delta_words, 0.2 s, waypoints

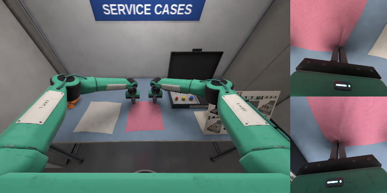R 83 647 561, 1 100 0, -100 1 -1, 5. L -100 647 552, -1 100 1, -100 -1 -2, 5. Base. Head 0 46. Camera 660, 0 72 69, 100 0 0

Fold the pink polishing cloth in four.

R left 3 down 4 near 1 tipaway 0 close 5 L right 3 down 4 tipaway 0 open 2 B500500500
